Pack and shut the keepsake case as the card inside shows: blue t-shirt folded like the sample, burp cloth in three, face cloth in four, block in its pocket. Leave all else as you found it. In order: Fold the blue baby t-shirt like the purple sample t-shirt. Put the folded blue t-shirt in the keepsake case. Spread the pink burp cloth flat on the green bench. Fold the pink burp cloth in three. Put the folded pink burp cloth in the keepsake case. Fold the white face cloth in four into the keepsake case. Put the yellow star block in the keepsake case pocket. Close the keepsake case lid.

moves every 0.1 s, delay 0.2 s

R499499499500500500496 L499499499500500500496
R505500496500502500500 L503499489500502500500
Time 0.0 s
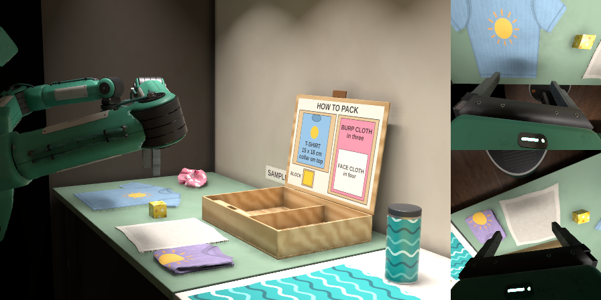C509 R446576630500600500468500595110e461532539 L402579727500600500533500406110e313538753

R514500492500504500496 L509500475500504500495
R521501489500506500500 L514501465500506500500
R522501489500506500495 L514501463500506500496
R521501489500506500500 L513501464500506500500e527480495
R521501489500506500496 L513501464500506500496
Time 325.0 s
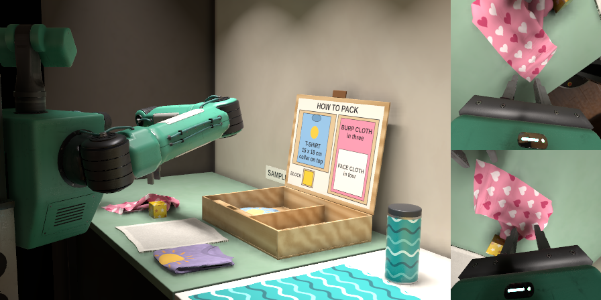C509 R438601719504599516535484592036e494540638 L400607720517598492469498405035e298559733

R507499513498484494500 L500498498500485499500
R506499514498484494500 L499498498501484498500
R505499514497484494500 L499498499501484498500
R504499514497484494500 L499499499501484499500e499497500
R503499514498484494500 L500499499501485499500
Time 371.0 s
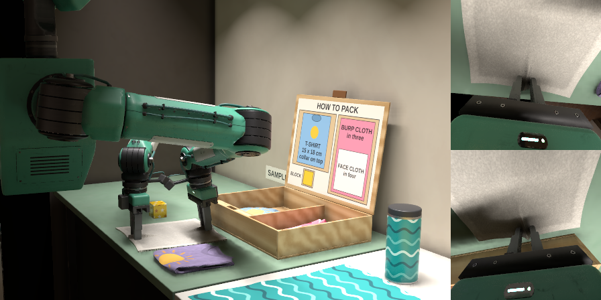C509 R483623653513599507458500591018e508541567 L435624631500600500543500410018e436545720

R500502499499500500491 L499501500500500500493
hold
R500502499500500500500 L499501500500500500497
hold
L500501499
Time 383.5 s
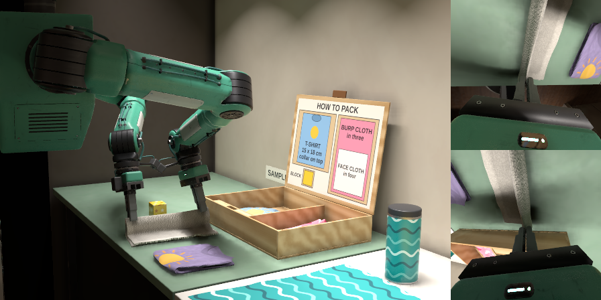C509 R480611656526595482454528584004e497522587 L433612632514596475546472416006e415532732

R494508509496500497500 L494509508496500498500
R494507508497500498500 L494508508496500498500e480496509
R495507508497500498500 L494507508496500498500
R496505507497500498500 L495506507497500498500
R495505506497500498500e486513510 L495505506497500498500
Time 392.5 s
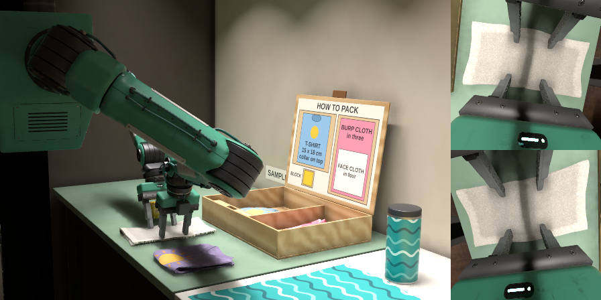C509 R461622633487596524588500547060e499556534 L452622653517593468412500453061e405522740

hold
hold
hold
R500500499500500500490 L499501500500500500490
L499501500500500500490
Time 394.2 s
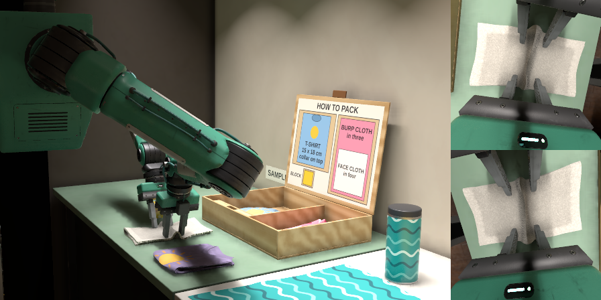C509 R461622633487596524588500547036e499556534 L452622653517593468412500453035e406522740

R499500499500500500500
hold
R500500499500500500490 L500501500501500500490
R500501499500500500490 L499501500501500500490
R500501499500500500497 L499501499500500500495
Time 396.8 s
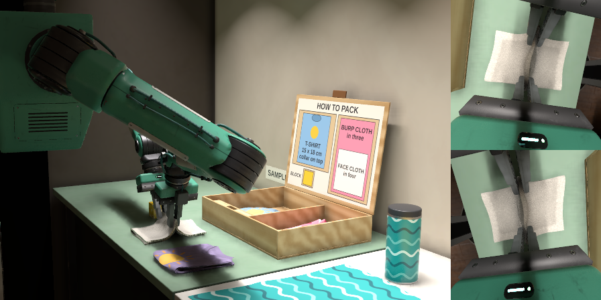C509 R461614633489596525588497547009e501553534 L452614653520593470412503452009e403519742

R500490499500500499500 L499490499
hold
hold
hold
R500483499501500499500 L500484499501501499500
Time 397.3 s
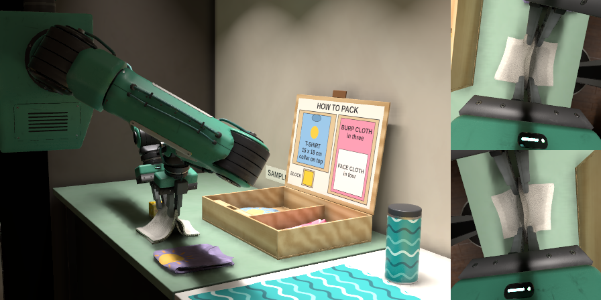C509 R461607633491596526588495547009e502551534 L452608653521593470412505452008e402515742

R501468499501500498500 L501468499502501498500
R503464498501500498500 L502463499502500498500
R505467499501500498500 L504467500501500498500
R506469499501500498500 L506470500501500498500
R508472499501500497500e509481500 L507472499502500498500e502482500
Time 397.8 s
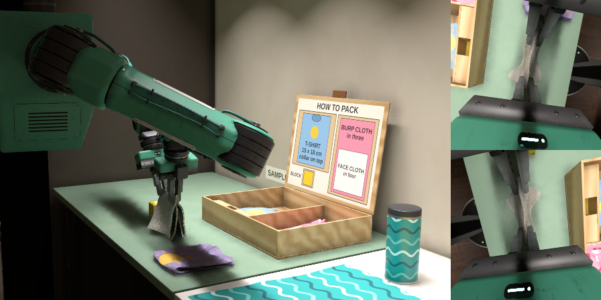C509 R462595633493596527588493547009e505546535 L453596653524593472412508452008e401509744

R511474498502500497500 L510474498502500497500e506483499
R514476497502500497500 L514476497502500497500e508484497
R520477495501500497500 L520477496502500497500
R525477494501500496500 L525478495502500497500
R529480493502500497500 L528480494502500497500
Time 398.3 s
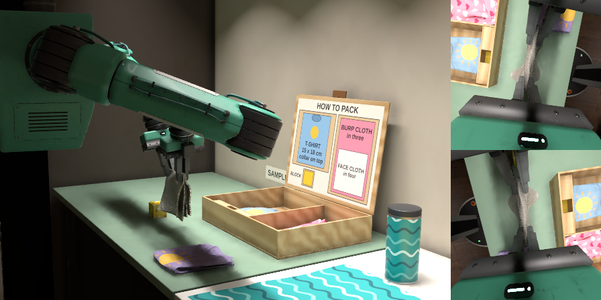C509 R468581633498595530587487547009e509537534 L459582652528592474413513453008e402500744

R531482493502500497500 L531482494502500497500
R532486493502500497500 L532487493502500496500
R533490493502500496500 L532490494502500496500
R534494493 L533494494502500497500e524495486
R535496493501500497500 L535496493502499497500e525495486
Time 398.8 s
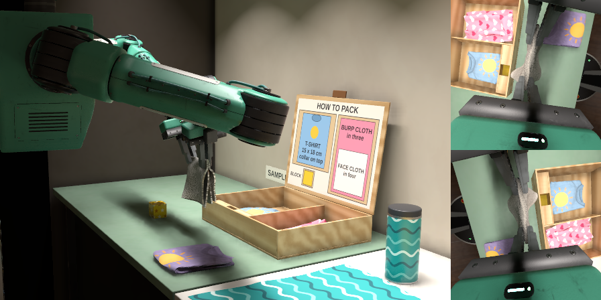C509 R485571630503594533586481547008e511529525 L476572649533591477414519453008e412494739

R539497492502499497500 L538498493e526498484
R541497492502499497500 L540498493501499498500e525499484
R542498492501499497500 L541499492502499497500
R542498493501499497500 L542498493502499497500
R542498494 L541499494502499497500
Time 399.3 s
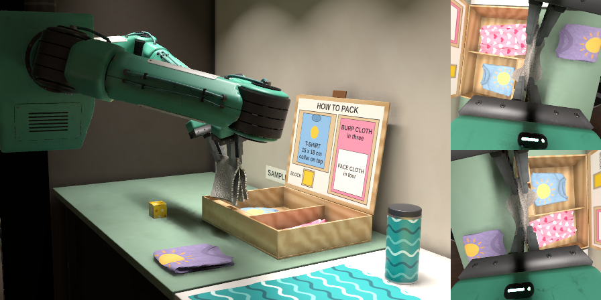C509 R503570626506593535585476547008e510525515 L494571646536591479415523453008e425492731

R541498494501499498500 L540499495
R538499496501499497500 L538499496501499497500e520502482
R534499497501499497500 L535500498501499497500
R531500499501500497500 L531501500502499497500
R529501500501500498500 L528502500
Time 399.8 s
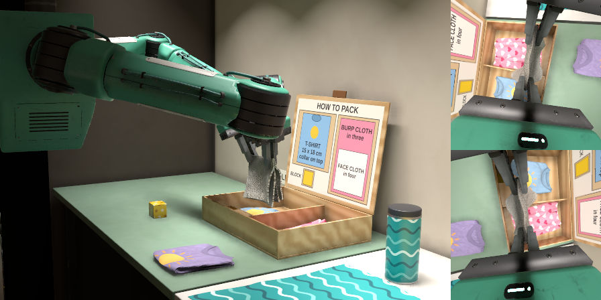C509 R528569623509592537583472549008e510523511 L519570642541590482417528452008e438493720

R527502501501500498500 L527503501501499498500
R526504501501499498500 L527505502
R525506501501499498500 L526507502501499498500e513509485
R525506501501500498500 L524508501e513508484
R523507502501500498500 L522508502501500498500e512509485
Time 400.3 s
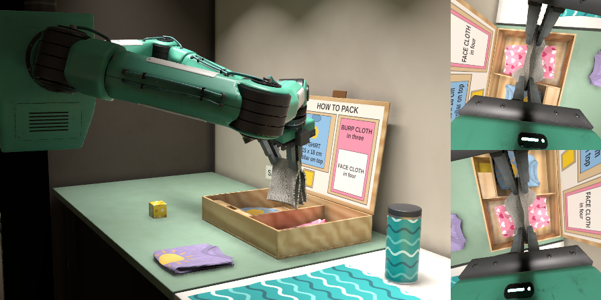C509 R544571623511592538582469549008e510523513 L535572642543589484418531451008e445496713

R521508503 L521509503501500498500
R520509504501499498500 L520510505501499498500
R517509504 L517510505501499498500
R509505503 L509505503
R502501501
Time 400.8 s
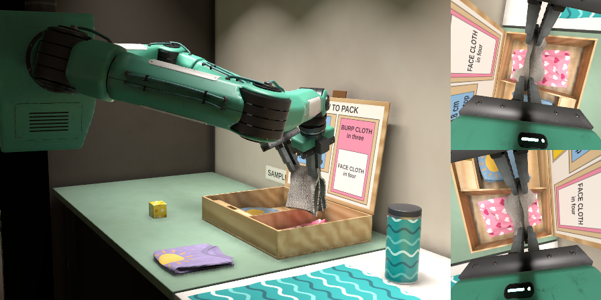C509 R557577624513591540580467549008e511525517 L547577643545588486419533451008e450501705

hold
R498498500500500499500 L498499500
hold
hold
hold
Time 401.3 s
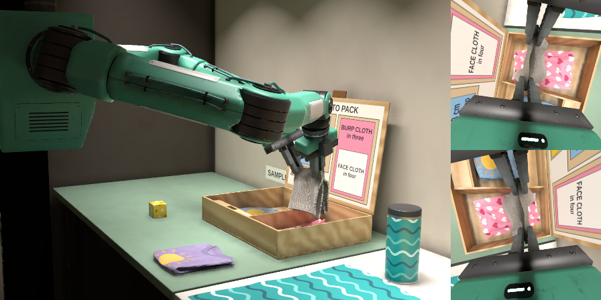C509 R559577625514591540580466549008e511526519 L549578643546588486420534451008e451502704

L498498501
R498498501
hold
hold
hold
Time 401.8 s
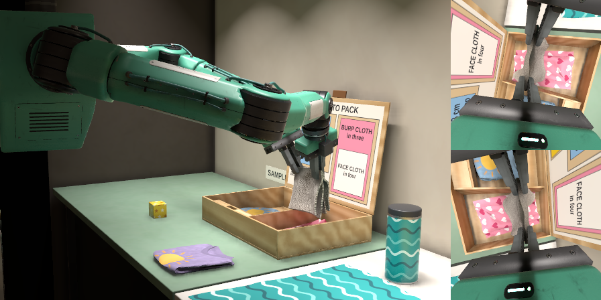C509 R559577625513591540580466549008e511526519 L549578644546588486420534451008e451503704

hold
hold
hold
hold
hold
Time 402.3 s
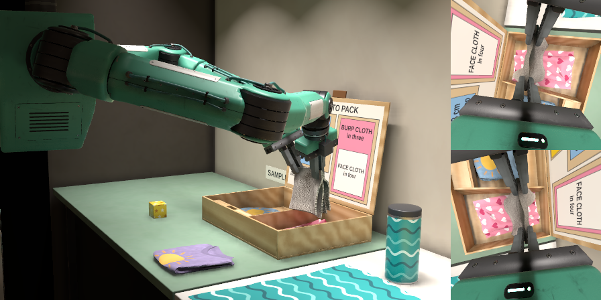C509 R559577625513591540580466549008e511526519 L549578644546588486420534451008e451503704

hold
hold
hold
hold
hold
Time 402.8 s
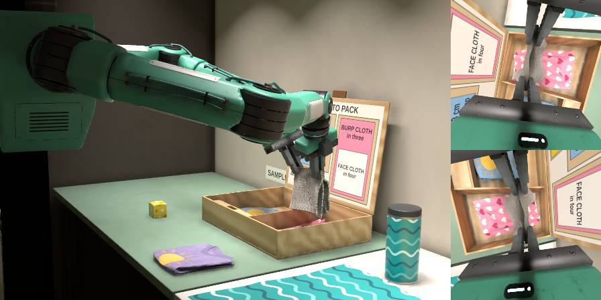C509 R559577625513591540580466549008e511526519 L549578644546588486420534451008e451503704

hold
hold
hold
hold
hold
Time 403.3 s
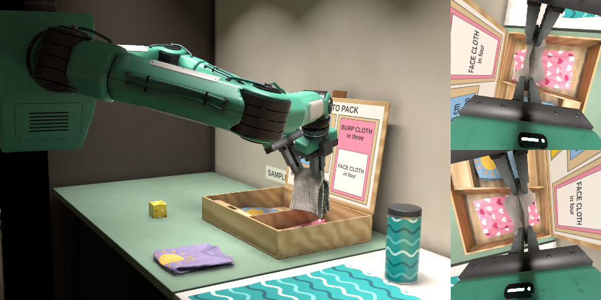C509 R559577625513591540580466549008e511526519 L549578644546588486420534451008e451503704

hold
hold
hold
hold
hold
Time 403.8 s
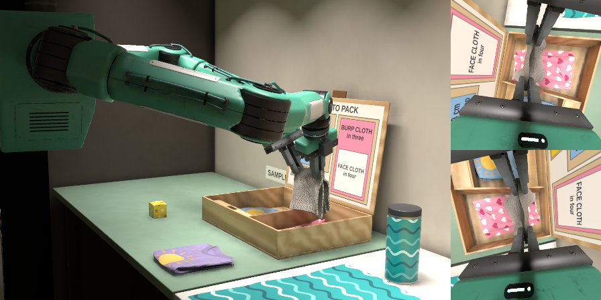C509 R559577625513591540580466549008e511526519 L549578644546588486420534451008e451503704

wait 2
R504505503504500494500 L504505504503500494500
R508512506507500489500 L509512507506500489500
R509515505507500488500 L509515506508500488500
R508514504507500488500 L507514504508499488500
R504514503508500488500 L504514503507499488500e502509495
R501514502507500488500 L501514502507500488500e502514496
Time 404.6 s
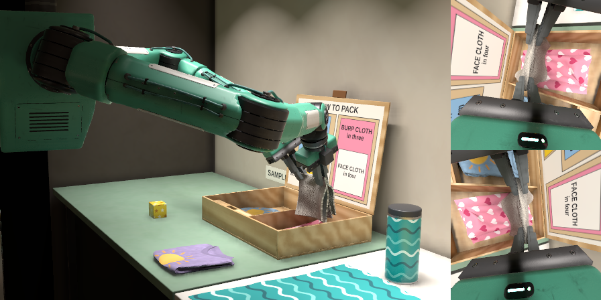C509 R563583627526584547574451546008e509530517 L553584646558581493426549455008e452505703

R498514500505500492500e496513495 L498514500505500492500e501516497
R497516499503500496500 L496516499503500496500
R496513499502500497500 L496514498502500497500
R493514498 L494514498
R491510496 L492509497
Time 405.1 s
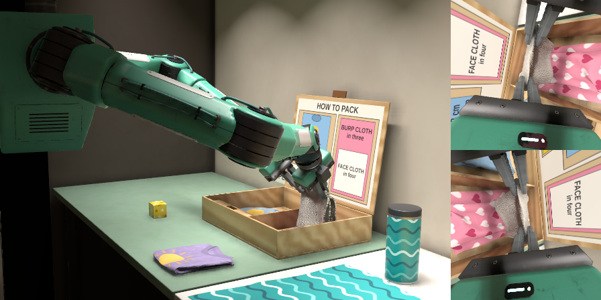C509 R563592627538575555566437540008e506536512 L553593646569572500434563460008e452511702

R490506495 L490506496
R489504494 L488504494
R488504494 L487504494
R487504493500500501500 L487504493499500500500
R487504493499500501500 L488504494499500501500
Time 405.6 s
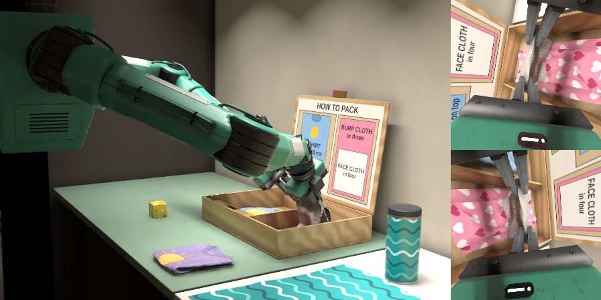C509 R559596625538574555566436540008e504540509 L549597644570572501434564460008e451516702

R488505494498500502500 L488505494498500503500
R489506494497500504500 L488507494498500504500e501499498
R490507495497500505500 L489507495497500505500
R490508495497500505500 L490507495497500505500
R489509495496500505500 L490509495497500505500
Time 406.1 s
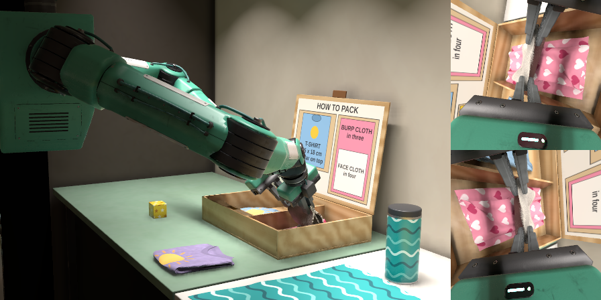C509 R553600621535578553569441542008e503541506 L543601640566575499431559458008e451518703

R490508495496500505500 L490509495497500505500
R494504497 L494505497498500503500
R498501499
R498499500500500501500 L498499500
R498499500
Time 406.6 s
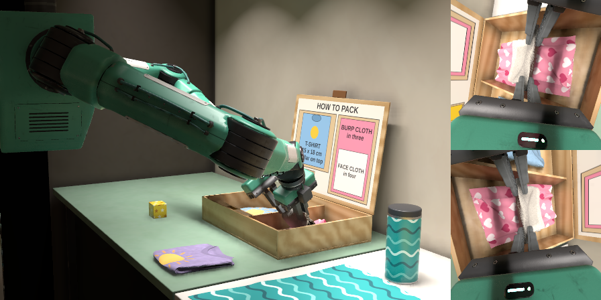C509 R549604619529582549573448545008e503540506 L539605638560580495427552455008e451518703

hold
R499500500499500501500 L498500500499500501500
R495503498497500503500 L495503498497500504500
R491507496496500506500 L491507496496500507500
R490508495495500508500 L489509496495500508500
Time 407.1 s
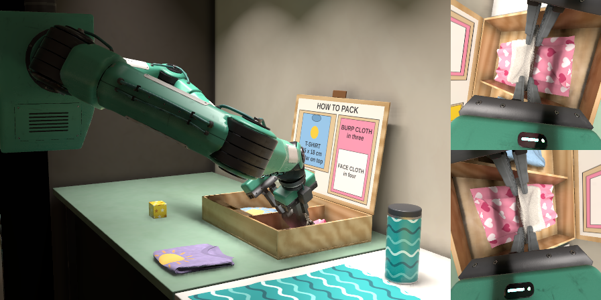C509 R549604619528583549574449545008e503540506 L539605638560580495427552455008e451518703

R490508495495500508500 L490509495495500508500
R491508495495500508500 L490508496495500508500e503499496
R491508495495500508500 L491508496495500508500
R492507496495500507500 L492507497496500507500
R492507496495500507500 L492507496496500507500
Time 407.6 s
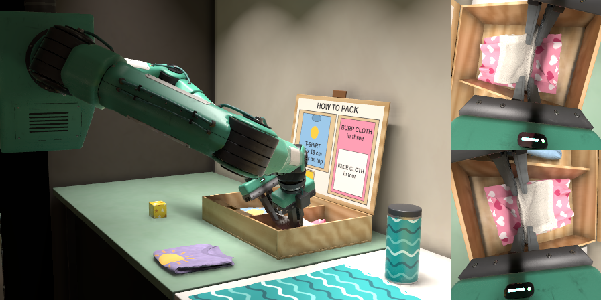C509 R544610616515590541580465549008e504540508 L534611635547587487420536451008e451518702

R492507496495500507500 L492507497496500507500
R493507496496500506500 L492507497496500507500
R494506497496500506500 L493506497496500507500
R495505497496500506500 L494505497496500506500
R497502498497500504500
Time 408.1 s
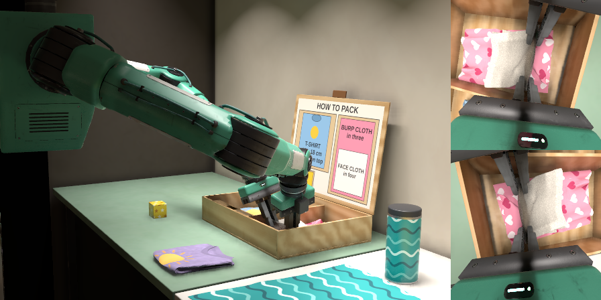C509 R541614614503594534583479551008e504541511 L531615633535591480417521449008e451521701

R498500499 L497501500499500502500
hold
hold
R499499500500500500510 L499500500500500500510
R499499500500500500503 L498500500500500500503
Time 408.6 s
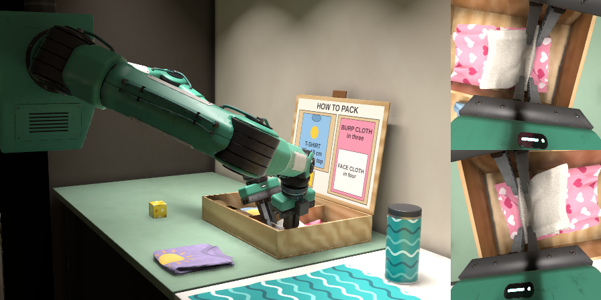C509 R540615613499595531584484552008e505541513 L530616632531592477416516448008e451522701

R498499500500500500514 L498500500500500500512
R498500500 L498499500
R497500499 L497499500
R496500498499500501500 L495500499
R494500497 L494500497500500501512e501499498
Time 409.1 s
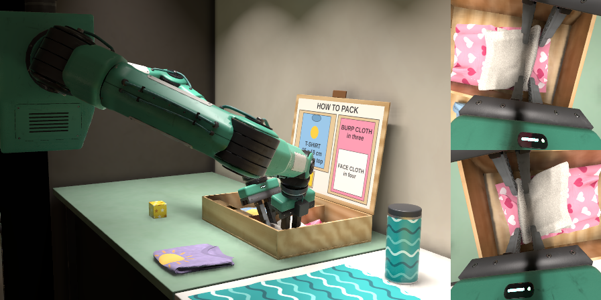C509 R539616613499595531584484552022e504541513 L529617632531592477416516448012e451523701

R492500496499500501500 L492500495499500502500e501499498
R490500495 L491500494
R490500496499500501500 L490501495499500501500
R492499497499500502500 L492499497499500501500
R495496498499500502500 L495496498499500502500
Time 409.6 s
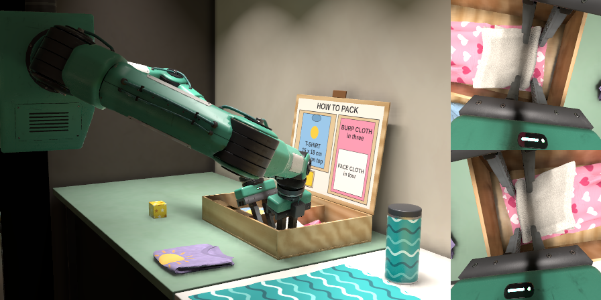C509 R536616611497595530584486552022e504541511 L526617630529593476415514448024e451522701

R497492499499500502500 L497492499499500502500
R498488500499500502500 L498488500499500502500
R499484500499500502503 L498484500499500502500
R499480500499501501500 L498481500499501501500
R500477501499501501500 L499477501499501501500
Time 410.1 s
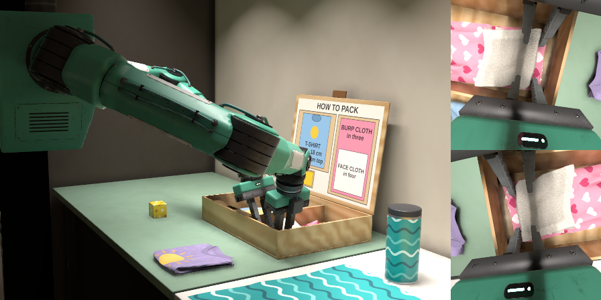C509 R534614610494596528585490552022e504540511 L524614629527593475415510448024e450521702

R500474502 L501473503499501501500e500487504
R500469504499500501500 L501470504499501501503e500483505
R501465504499501501500e508483506 L502465505499500501500
R502465505499501502500 L502465505499501502500
R501477503 L501477503
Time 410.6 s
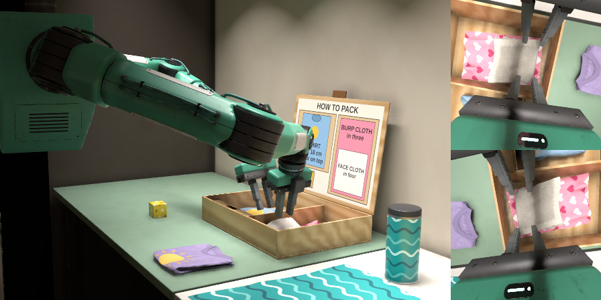C509 R535601611492596527586493551025e506535510 L525602630524593473414507449024e450514705

L499493501
R499498501
hold
hold
hold
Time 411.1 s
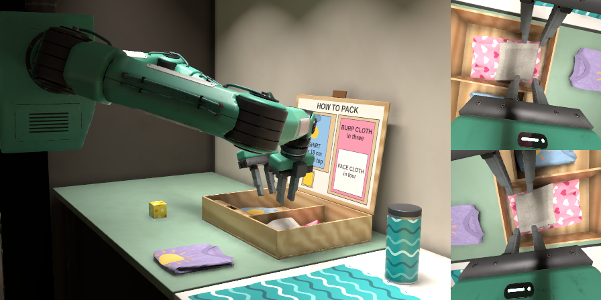C509 R536591612490596526586495551025e508529511 L526592631522593472414505450027e449509707

R505511503499500500516 L505510504499499500515
R512522507499499501531 L512521507499499501530
R515525509499499502500 L514525508499499502500
R513522508499500502522 L512523507499499502521
R508520505499500502500 L508520506499499502500
R505518503499499501500 L504517504
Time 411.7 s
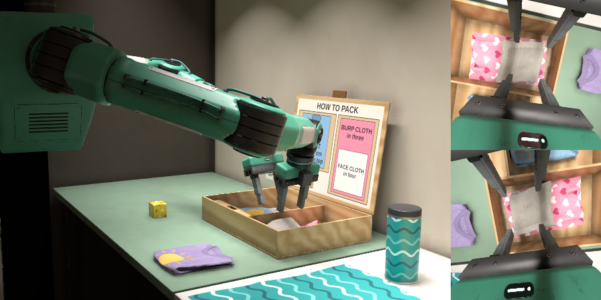C509 R540599615488596525586497552056e509533517 L530600634521593471414503449057e450515704

R502516502 L502516502499500500500e503512491
R500515501 L501515501e501511493
R500515500 L500514500e503512492
R500514500 L499514500
R500512501 L499512500
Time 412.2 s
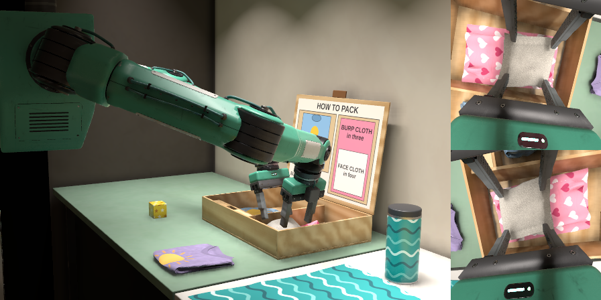C509 R543609617486596523585500552072e508537523 L534610636519593469415500448072e451523700

R499510501 L499511500
R498507500 L499507500
R499504500 L499504501
R499502500 L499502501
hold
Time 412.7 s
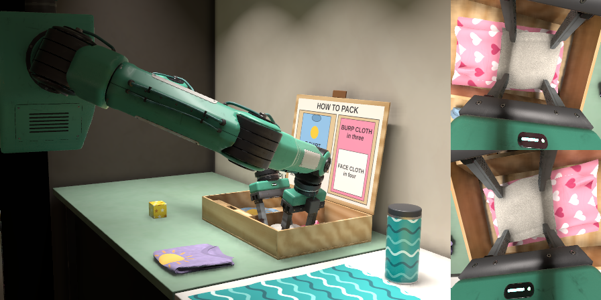C509 R544616617486596523585500552072e507540525 L534617636519593469415500448072e451527698

L499501500
hold
hold
hold
hold
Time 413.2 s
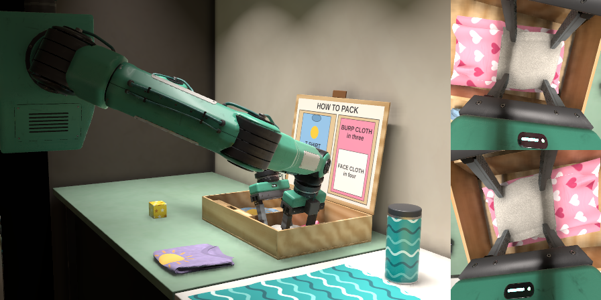C509 R544617617486596524585500552071e507541525 L534617636519593469415500448072e451528698

hold
R499490500 L499489501
R499480500 L499479501
R499475500 L499475500
R498476500 L498475499
R499477500 L498477500e503485502
R499479500500500500496 L498481501501501500500e502487501
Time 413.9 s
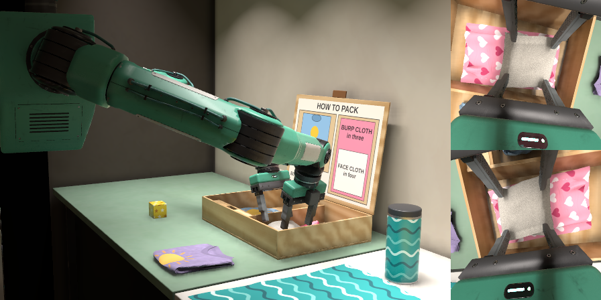C509 R544609617486596524585500552072e508538524 L534609636519593469415500448072e451524700

R499481500500500498500 L497484501503507500500
R499481500500501495496 L496485503504513499500
R499482498501501494500 L493485505505515498500
R499482497501501494497 L489486508505515498500
R498482497501500493500 L486486509506516499500
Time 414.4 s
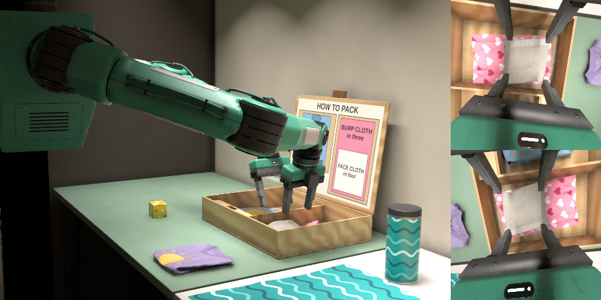C509 R544599617490597524586497552064e509532521 L533601636517594471410503457072e451517702

R498483497501500493496 L485487511506516499500
R498484496501501494500 L483489512505516498500e496488509
R499484496501501494496 L482490512505516498500
R499485496501501494500 L482491513506516499500
R498486497501501494497 L482492513506515499500
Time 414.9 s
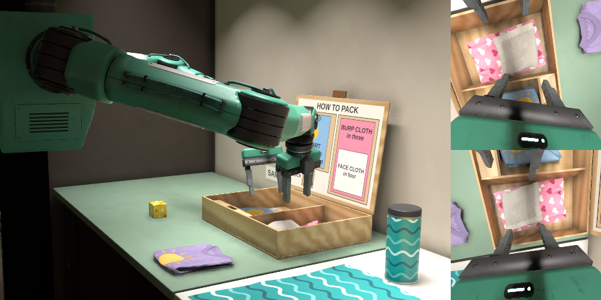C509 R544590615502597526585485550057e509528514 L526594642512597477401509486072e449510707

R498487497501500494500 L483495512505515499500
R498487498501500494500 L484496511505515499500
R499490498501501495500 L487498509504513499500
R499493499500501496496 L491499506502511500500
R499494499500501497500 L493499504502510500500
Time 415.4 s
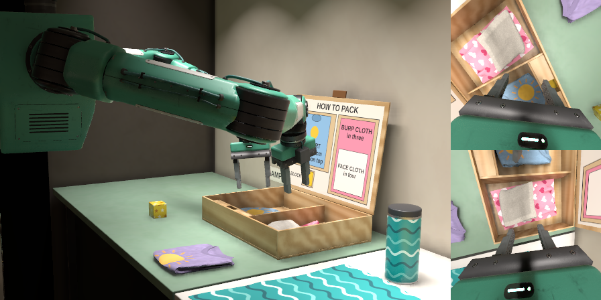C509 R543582613514595528583473549050e509525509 L517591649508598485403511519072e445506713

R499494499501500498500 L493499504502509500500
R498494499501501498500 L492499505502509500500e498497502
R498494499501501497497 L492499505502509500500e498497502
R498494499500500497500 L492499505502510500500e498499502
R499495499500501497500 L492500505502510501500e499499501
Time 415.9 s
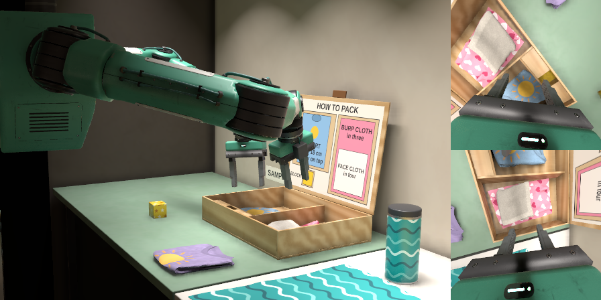C509 R543579612520594528582468547043e509523507 L513591652506599487408510537072e443505715

R500494500501501497500 L493500505502509500500
R499495499501500497497 L492500504502509500500
R498494499501501497500 L492499504502509500500
R498494499501501497500 L492499505502509500500
R498495500501500497500 L492500505502510500500
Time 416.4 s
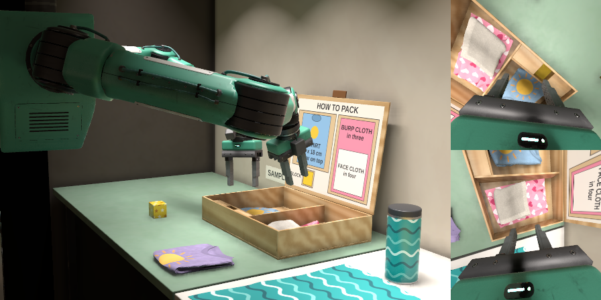C509 R543577612525592529581463546040e508522505 L510591654503599490416508554072e442503717

R499495500500500497496 L492500505502510500500
R499495500500501497500 L493500505502509500500
R499495500501501497500 L493500505502509500500
R498495499501501497500 L492501505502509500500
R498495499501501498497 L491501504502509500500
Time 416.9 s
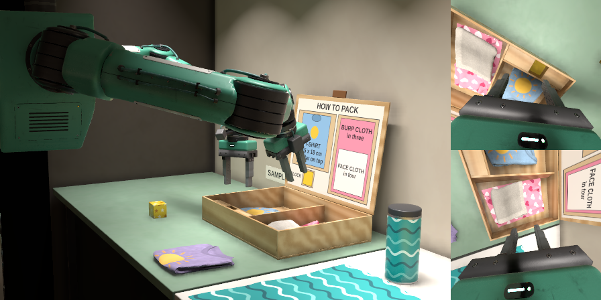C509 R543575612530591530580459545036e508522504 L506591657502600493426506567072e440503718

R499495499501501497500 L492501505502509500500
R499496500 L492501505502510501500
R499496500500500497500 L492501505502510501500e501498500
R499496500501501497497 L492501504502509500500e500498501
R498496499501501497500 L493501504501509500500e498499502
